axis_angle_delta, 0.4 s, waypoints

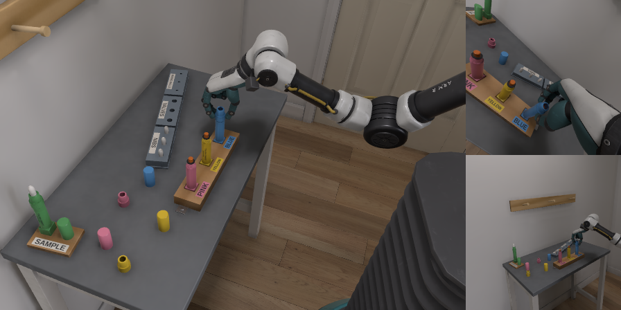R 557 -361 120, 0 0 -100, 99 -13 0, 22, tips 15 28 124, 24 67 125, 6 64 125, -10 40 66, -22 39 60. Base. Camera 474 494 833, 4 -71 -71, -99 -10 5

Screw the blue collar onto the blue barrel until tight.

position: 0.0 0.0 0.0; gripper: 0.3; thumb: 0.3 2.9 -1.1; index: -0.2 -1.5 -0.4; middle: 0.0 -1.4 -0.6; ring: 0.0 0.0 -0.3; little: 0.1 0.1 -0.2
base: 0.0 0.0 0.0
